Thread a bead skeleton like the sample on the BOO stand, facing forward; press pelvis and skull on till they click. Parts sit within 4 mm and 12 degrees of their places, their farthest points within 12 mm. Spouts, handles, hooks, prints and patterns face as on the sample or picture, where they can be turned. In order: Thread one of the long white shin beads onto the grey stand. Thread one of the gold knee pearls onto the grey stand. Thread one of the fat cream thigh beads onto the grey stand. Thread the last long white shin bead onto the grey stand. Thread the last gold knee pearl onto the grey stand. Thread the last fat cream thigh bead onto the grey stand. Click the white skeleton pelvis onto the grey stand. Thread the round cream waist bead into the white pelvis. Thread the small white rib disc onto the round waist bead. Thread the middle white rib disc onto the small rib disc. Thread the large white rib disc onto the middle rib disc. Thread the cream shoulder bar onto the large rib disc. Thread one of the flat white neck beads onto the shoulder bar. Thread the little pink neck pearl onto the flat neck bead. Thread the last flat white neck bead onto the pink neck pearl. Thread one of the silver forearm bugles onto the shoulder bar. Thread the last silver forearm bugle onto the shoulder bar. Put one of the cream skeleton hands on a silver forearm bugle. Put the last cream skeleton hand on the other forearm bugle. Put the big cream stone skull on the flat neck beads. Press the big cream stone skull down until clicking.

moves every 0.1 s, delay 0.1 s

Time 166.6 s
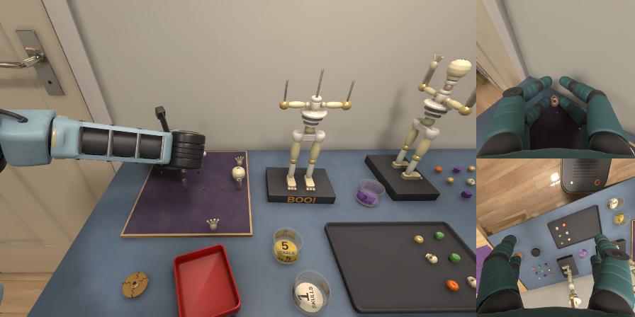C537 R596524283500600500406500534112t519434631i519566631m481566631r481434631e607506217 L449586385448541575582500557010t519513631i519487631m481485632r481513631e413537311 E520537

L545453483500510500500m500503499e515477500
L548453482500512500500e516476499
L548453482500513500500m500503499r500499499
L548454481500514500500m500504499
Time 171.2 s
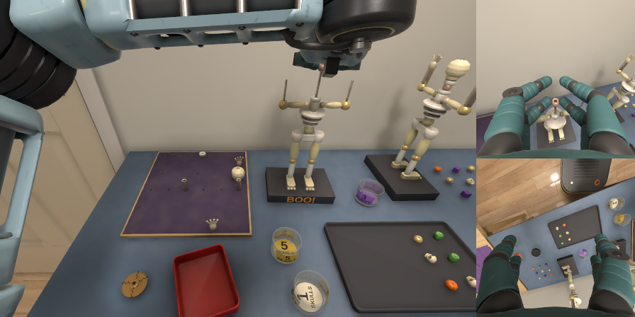C537 R596525283500600500406500534112t519434631i519566631m481566631r481434631e607507217 L538522353523541588597500474010t519513631i519487631m481487631r481513631e449509305 E520537

L499522499
L498526499
L499525499
L499520499
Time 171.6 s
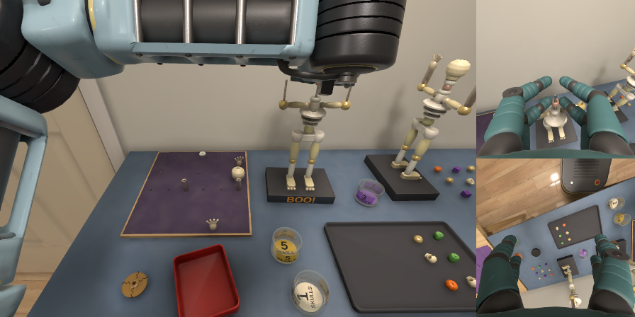C537 R596525283500600500406500534112t519434631i519566631m481566631r481434631e607507217 L538528354523541588597500474010t519513631i519487631m481487631r481513631e449510306 E520537

Lr500497498
Lm500504499
L499502499
Lr500497499
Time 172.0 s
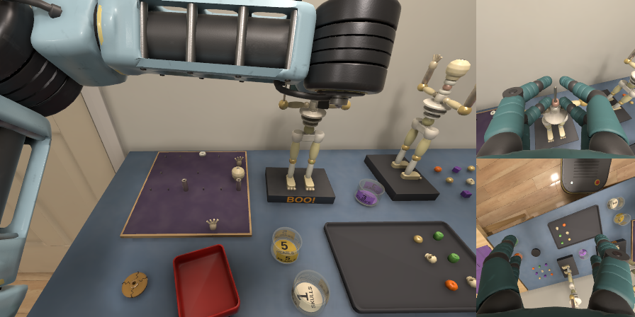C537 R596525283500600500406500534112t519434631i519566631m481566631r481434631e607507217 L538533354523541588597500474010t519513631i519487631m481487631r481513631e449511308 E520537

hold
hold
Lt500506500i500494500m500497499r500503500
Lm500496499r500504500
L499499499500500499500m500495499r500505500
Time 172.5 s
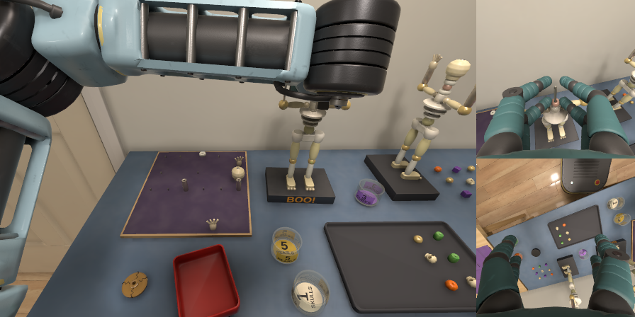C537 R596525283500600500406500534112t519434631i519566631m481566631r481434631e607507217 L538533354523541588597500474012t519514631i519486631m481486631r481514631e449512308 E520537

L498498499m500496500
L497493494
L495487488m500499501
L489479479500498500500
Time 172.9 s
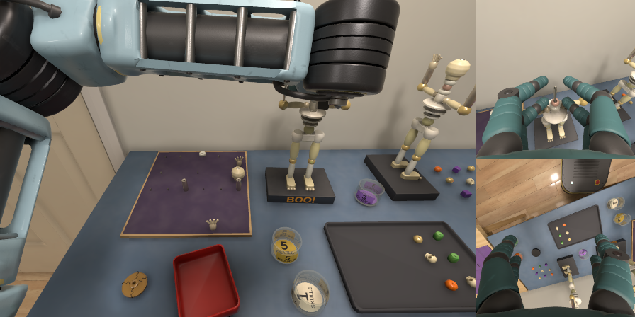C537 R596525283500600500406500534112t519434631i519566631m481566631r481434631e607507217 L538533353524541588597500474022t519519631i519481631m481482630r481518631e449511308 E520537

L481474475500494500500t500502500i500498500m500498501r500502501
L468472485500488500500m500498500r500502500
L456473501500483500500
L448478518500481500500e481493492
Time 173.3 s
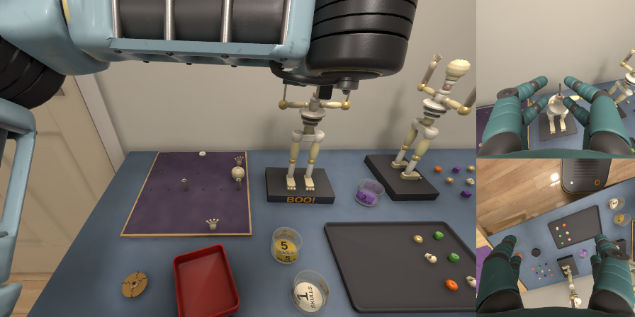C537 R596525283500600500406500534112t519434631i519566631m481566631r481434631e607507217 L533526347519541589598500479024t519520631i519480631m481480631r481520631e447508305 E520537

L443484529500482500500r500501500
L442493536500484500500
L442501538500486500500
L444511539500488500500
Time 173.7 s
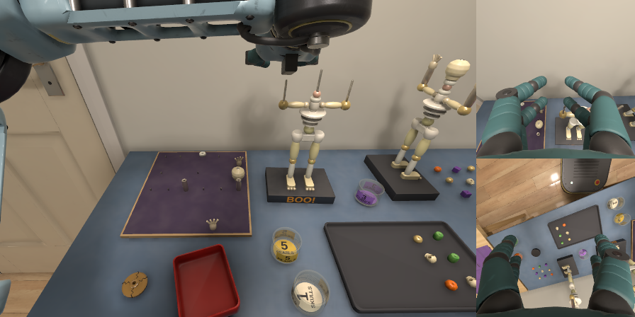C537 R596525283500600500406500534112t519434631i519566631m481566631r481434631e607507217 L517520355502541591600499498026t519521631i519479631m481479631r481521631e439507303 E520537

L446520539500489500500
L450529538500491501500
L453535536500493500500
L457543533500494500500e472523506
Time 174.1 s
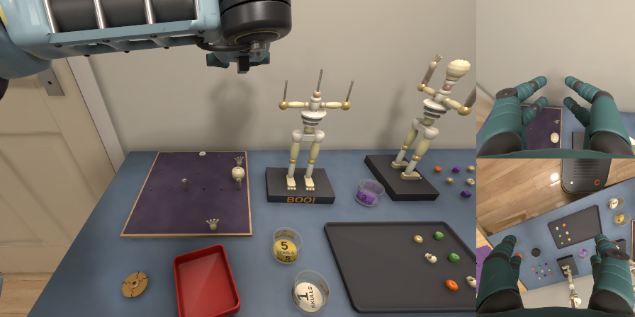C537 R596525283500600500406500534112t519434631i519566631m481566631r481434631e607507217 L501524366492541591600499509026t519521631i519479631m481479631r481521631e429512305 E520537

L461549530500495500500e474523505
L466554526
L470558523500498500500
L475562519500498500500
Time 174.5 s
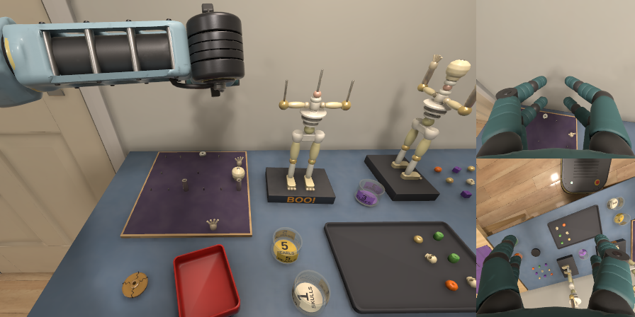C537 R596525283500600500406500534112t519434631i519566631m481566631r481434631e607507217 L488538377486541590599499515026t519521631i519479631m481479631r481521631e421520307 E520537

L479565516
L484567511
L487568508e497523509
L491564505e501520509
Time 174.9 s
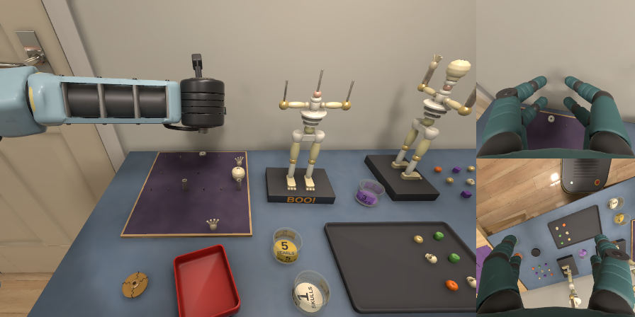C537 R596525283500600500406500534112t519434631i519566631m481566631r481434631e607507217 L479560384484541590598500517026t519521631i519479631m481479631r481521631e416529309 E520537

L494558503e504517509
L497546501
L499535500
L500521499
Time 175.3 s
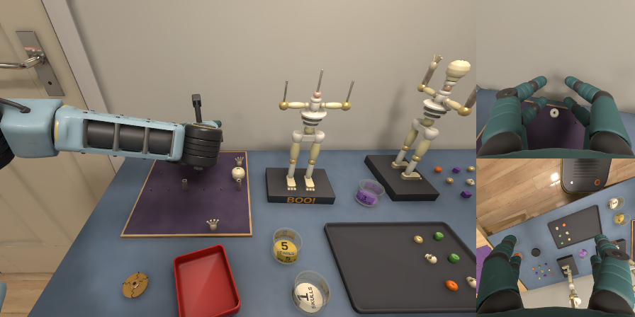C537 R596525283500600500406500534112t519434631i519566631m481566631r481434631e607507217 L477580385484541590598500518026t519521631i519479631m481479631r481521631e417535312 E520537

hold
hold
hold
hold
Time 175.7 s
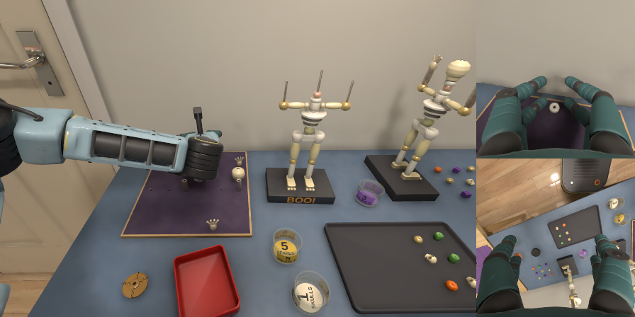C537 R596525283500600500406500534112t519434631i519566631m481566631r481434631e607507217 L477585385484541590598500517026t519521631i519479631m481479631r481521631e417537313 E520537

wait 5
L500506500
L499513500
L499517499
L499515499
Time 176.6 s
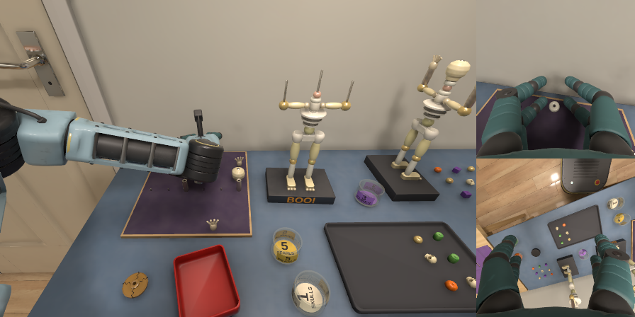C537 R596525283500600500406500534112t519434631i519566631m481566631r481434631e607507217 L477587386484541590598500517026t519521631i519479631m481479631r481521631e418537314 E520537

L500510499
hold
hold
hold
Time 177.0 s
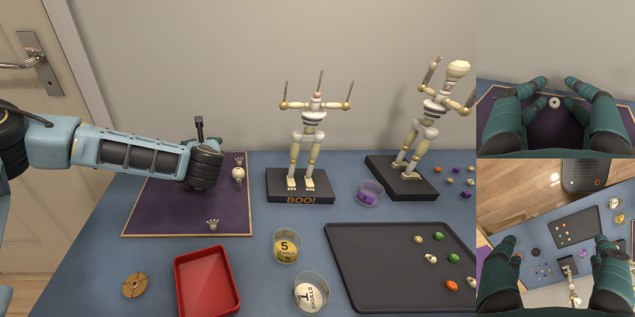C537 R596525283500600500406500534112t519434631i519566631m481566631r481434631e607507217 L477591386484541590598500517026t519521631i519479631m481479631r481521631e418539314 E520537

L499500499
hold
L499500499500499501500t500494500i500505500m500505500r500496500
hold
L499500498i500505500r500495500
Li500501500m500501500r500498500
Lt500496498i500506498m500506498r500492498
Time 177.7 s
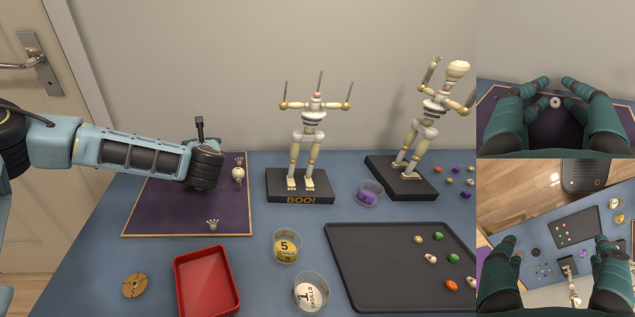C537 R596525283500600500406500534112t519434631i519566631m481566631r481434631e607507217 L477591386483541590598500518017t519516631i519483631m481482631r481520631e419539315 E520537

L499501499t500500499i500501500m500502500r500494499
Lt500501500r500493499
Lt500502501m500499501
L499497500r500494499
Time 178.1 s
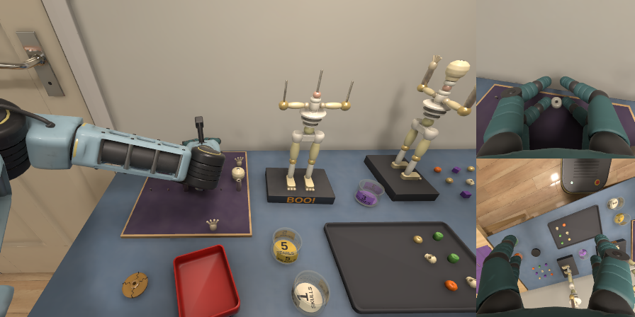C537 R596525283500600500406500534112t519434631i519566631m481566631r481434631e607507217 L477591385483541590598500518013t519514630i519486631m481485631r481518631e419539315 E520537

L499491500r500494499
L499478499r500494499
L501463497
L503450493m500502500e495481491
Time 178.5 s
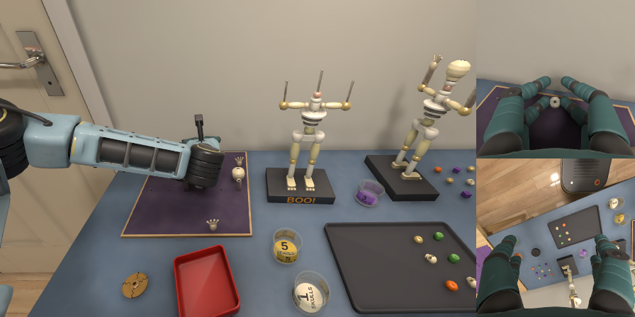C537 R596525283500600500406500534112t519434631i519566631m481566631r481434631e607507217 L477589385483541590598501518014t519515631i519485631m481483632r481515631e418538314 E520537

L506440488m500503499r500497499e497477490
L511435482501501500500e499475489
L515434477m500504499e502474490
L520436472500502500500m500504499r500498499
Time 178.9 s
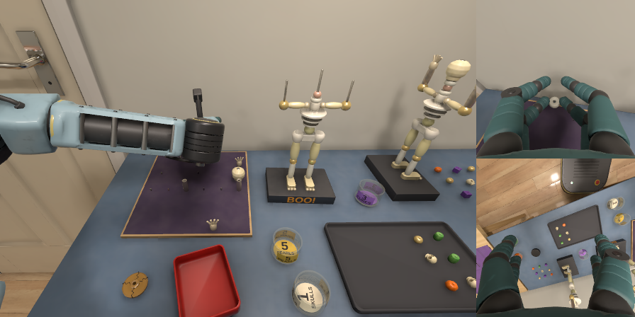C537 R596525283500600500406500534112t519434631i519566631m481566631r481434631e607507217 L479571382484541590598500518014t519515631i519485631m481483632r481514631e416532311 E520537

L524438468500503500500
L528442465500504500500m500504499
L533445464500505500500m500505499
L537449464500506500500m500505498r500498498
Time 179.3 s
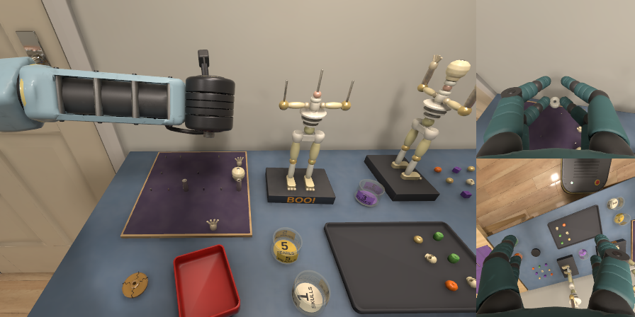C537 R596525283500600500406500534112t519434631i519566631m481566631r481434631e607507217 L485554375486541590599500515014t519515631i519485631m481484632r481515631e419524308 E520537

L541452465500507500500e527472493
L545454467500508500500
L549456470501508500500r500497499
L553458474500509500500
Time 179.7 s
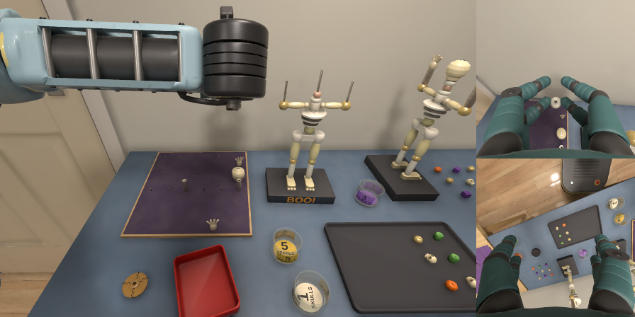C537 R596525283500600500406500534112t519434631i519566631m481566631r481434631e607507217 L498536362493541591600500508014t519515631i519485631m481485631r481516631e426515306 E520537

L556460479500509500500
L558461483500508500500
L560463488501508500500
L559471492501507500500r500496499
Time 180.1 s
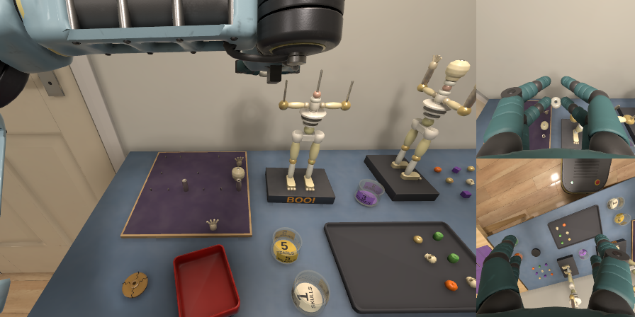C537 R596525283500600500406500534112t519434631i519566631m481566631r481434631e607507217 L514524356500541591600501500014t519515631i519485631m481485631r481516631e440508304 E520537

L557484496m500503499
L546499499501504499500
L530511501r500495499
L515515501r500495500
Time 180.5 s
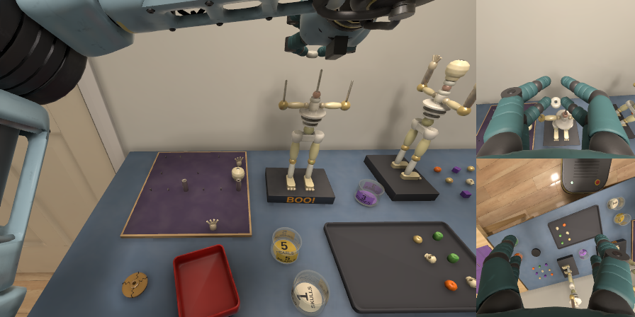C537 R596525283500600500406500534112t519434631i519566631m481566631r481434631e607507217 L534516353505541591600501493014t519515631i519485631m481485631r481516631e456506302 E520537

hold
hold
L499502499500500500500m500503500
L499500499r500495498
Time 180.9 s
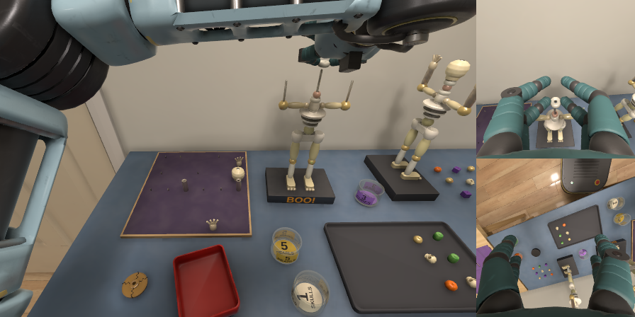C537 R596525283500600500406500534112t519434631i519566631m481566631r481434631e607507217 L539520354507540591600500492014t519515631i519485631m481485631r481515632e459507303 E520537

hold
Lr500496498
hold
Lm500504498
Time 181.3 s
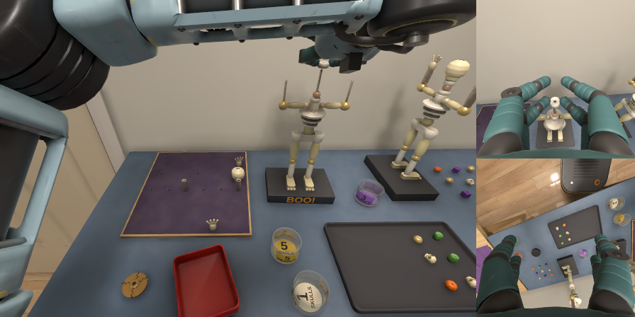C537 R596525283500600500406500534112t519434631i519566631m481566631r481434631e607507217 L539520354507541591600501492014t519515631i519485631m481484632r481514631e459508303 E520537

hold
L498500499m500504498
L497500499
L497501499r500497498
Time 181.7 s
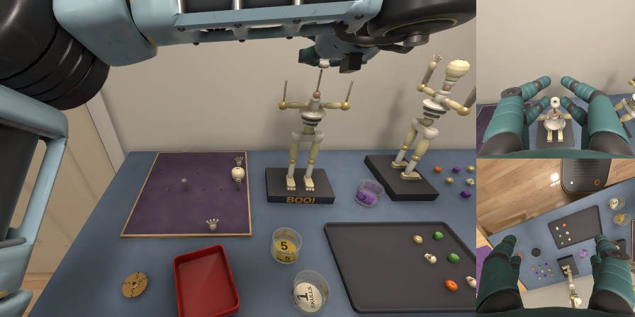C537 R596525283500600500406500534112t519434631i519566631m481566631r481434631e607507217 L539520354507541591600501492014t519515631i519485631m481484631r481515631e459508303 E520537

L497503499
L498506499m500504499
L498507499r500497499
L498509500
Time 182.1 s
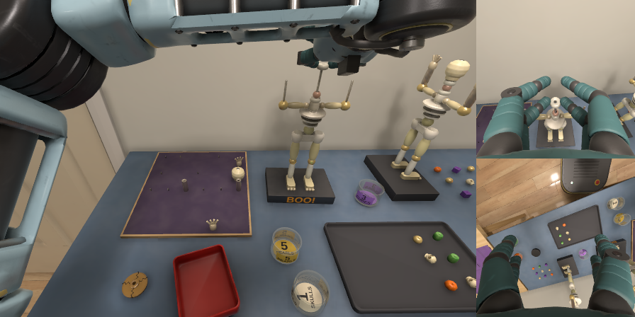C537 R596525283500600500406500534112t519434631i519566631m481566631r481434631e607507217 L538521353507541591600501492014t519515631i519485631m481485631r481515631e458508303 E520537

L498511500
L499515500e499502501
L499519499m500504499
L499519499
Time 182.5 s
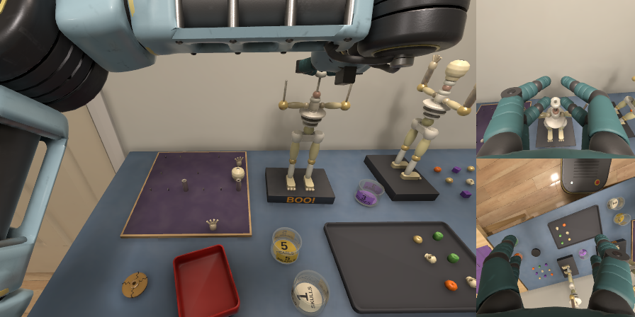C537 R596525283500600500406500534112t519434631i519566631m481566631r481434631e607507217 L538525354507540591600501492014t519515631i519485631m481485631r481515631e458508304 E520537

L499516499
L498511500r500496500
hold
hold
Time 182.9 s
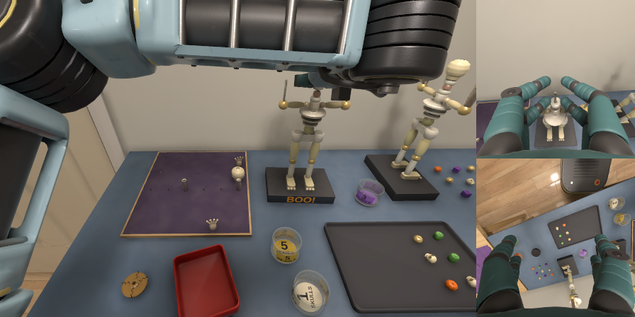C537 R596525283500600500406500534112t519434631i519566631m481566631r481434631e607507217 L538530354507540591600501492014t519515631i519485631m481485631r481515631e458509304 E520537

L499500499
hold
hold
Lr500496498
Lm500504498
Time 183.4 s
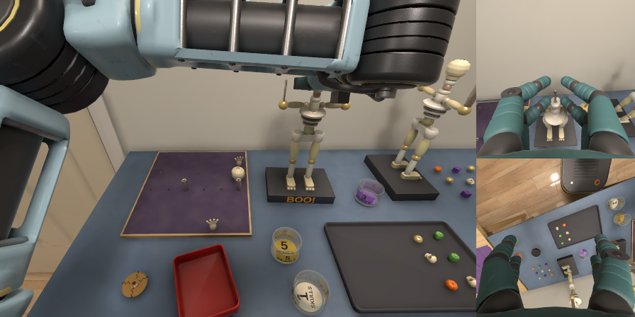C537 R596525283500600500406500534112t519434631i519566631m481566631r481434631e607507217 L538530353507541591600501492014t519515631i519485631m481485631r481515632e458509305 E520537

hold
hold
hold
Lm500504499
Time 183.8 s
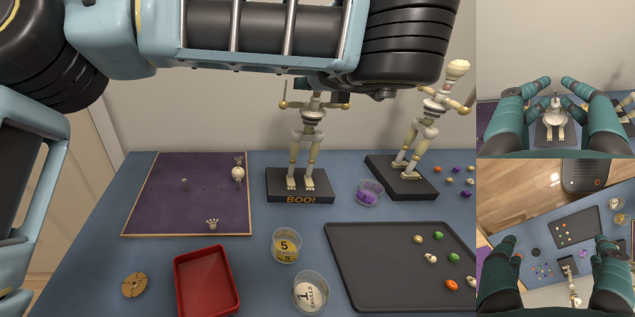C537 R596525283500600500406500534112t519434631i519566631m481566631r481434631e607507217 L538530353507541591600501492014t519515631i519485631m481485631r481515631e458509305 E520537

Lt500506500i500494500m500497499r500503499
L498499499500500499500m500496500r500504499
Lm500495500r500504499
Lr500504500
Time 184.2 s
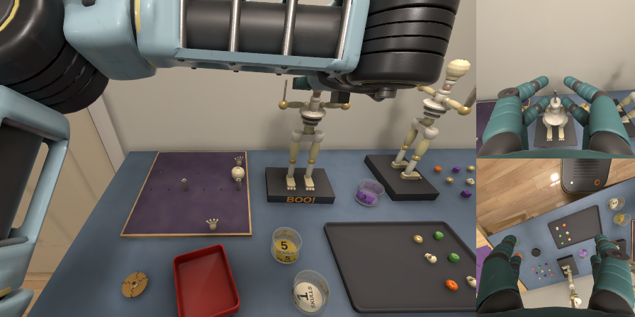C537 R596525283500600500406500534112t519434631i519566631m481566631r481434631e607507217 L538530353507541591600500492023t519520631i519481631m481482630r481518630e458509305 E520537

L499498496
L498497490r500502501
L497503481
L494513472498500500500
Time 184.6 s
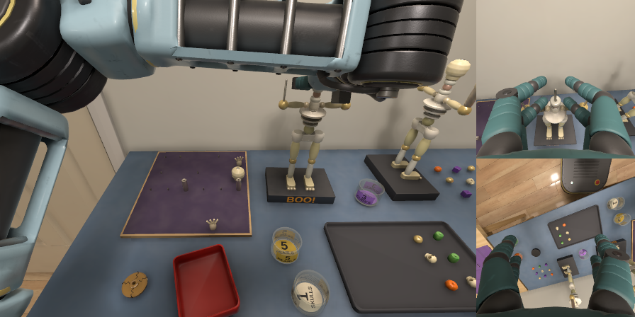C537 R596525283500600500406500534112t519434631i519566631m481566631r481434631e607507217 L538530352507541591600500492026t519521631i519479631m481480631r481521631e457509304 E520537

L487525469495500500500t500498500i500503500m500501500r500498500
L476534471491500501500t500495499i500507498m500506499r500493498
L464538478489500501500t500498499i500502499m500501500r500498499
L455539485488500501500t500495498i500506498m500506498r500493498
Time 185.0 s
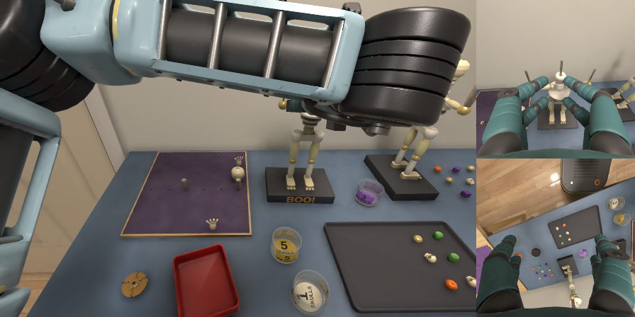C537 R596525283500600500406500534112t519434631i519566631m481566631r481434631e607507217 L535536344508544590600500492022t519519631i519482631m481481630r481519631e455509305 E520537

L450539490488500501500t500499500i500501500m500501500r500499500
L448539494489500501500t500497499i500505499m500504499r500496499
L448540497491499501500t500498500
L450542499492499501500t500502501i500497501m500498501r500502501
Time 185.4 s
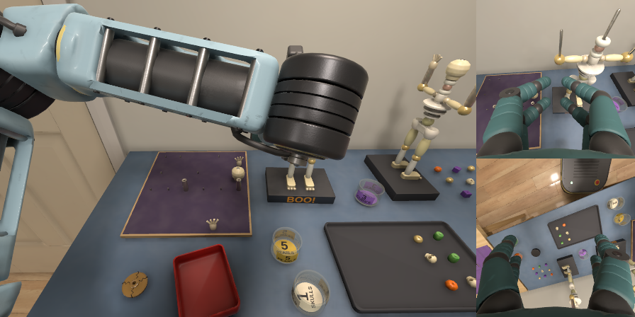C537 R596525283500600500406500534112t519434631i519566631m481566631r481434631e607507217 L519550340508555583600500491013t519516630i519486629m481485630r481515629e442513308 E520537

L453546500494499501500i500495502e457521503
L457550501495500501500
L464551500m500498501r500502501
L473550500
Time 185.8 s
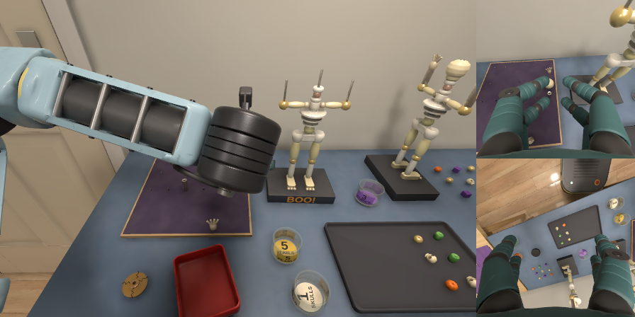C537 R596525283500600500406500534112t519434631i519566631m481566631r481434631e607507217 L504565340507560580600500491019t519518631i519483631m481483630r481517630e428520310 E520537

L482545499
L490537499
L495526499
hold
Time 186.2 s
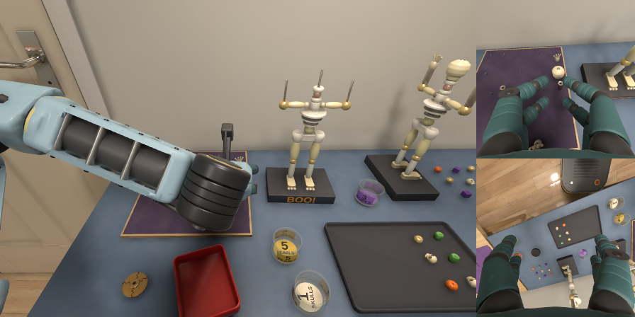C537 R596525283500600500406500534112t519434631i519566631m481566631r481434631e607507217 L499579340507561579600500491019t519518631i519482631m481482631r481518631e422527312 E520537

hold
hold
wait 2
R499497499 L499497499e501496499
R499491499e499490500 L499491499e501490499
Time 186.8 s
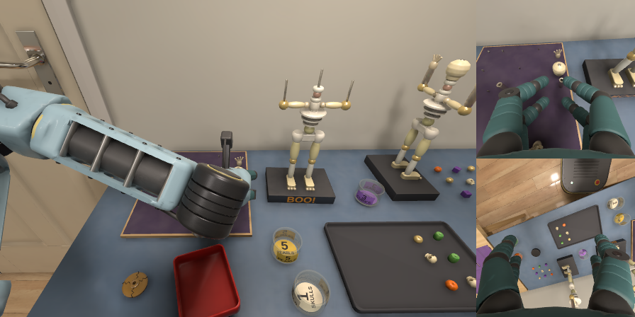C537 R596525283500600500406500534112t519434631i519566631m481566631r481434631e607507217 L499581340507561579600500491019t519518631i519482631m481482631r481518631e423528313 E520537

R499482499e499481500 L500482499e501481500
R499473499e498474501 L500473499e500474500
R499467499e497470502 L500466500e499470499
R500467499e498470502 L499467500e499470499
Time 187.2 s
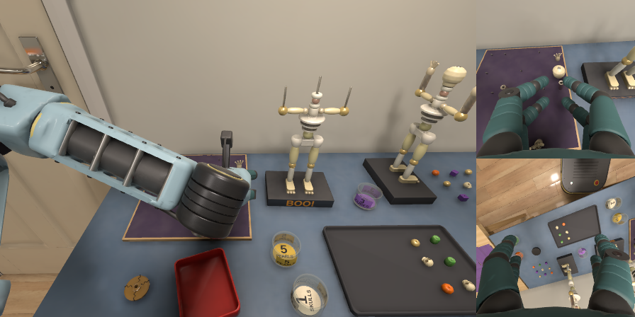C538 R598530283500600500406500534112t519434631i519566631m481566631r481434631e609510217 L501587340507561579600500492019t519518631i519482631m481482631r481518631e425532312 E520537

R500468499e499470502 L499468500e499471499
R500470499e500471501 L499471499e500472500
R499473499e501472500 L500473499e501473501
R499480499e502476499 L500480499e502476502
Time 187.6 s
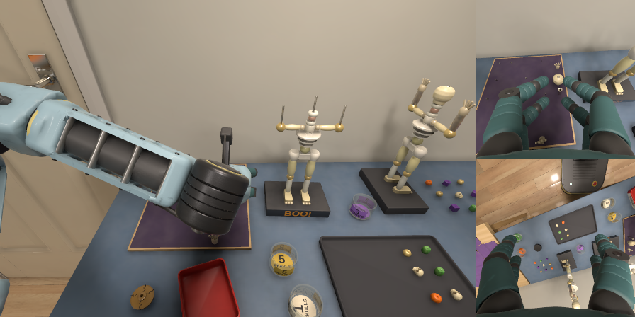C537 R590522282500600500406500535112t519434631i519566631m481566631r481434631e600505216 L493579340507561579600500491019t519518631i519482631m481482631r481518631e416526312 E520537

hold
hold
hold
hold
